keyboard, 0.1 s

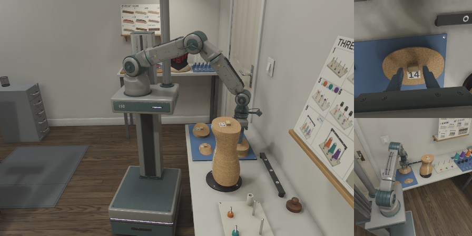R 315 673 1192, 0 100 0, 1 0 -100, 44. Base. Camera 740, -1 42 91, 100 2 0

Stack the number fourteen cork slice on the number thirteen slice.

> f4
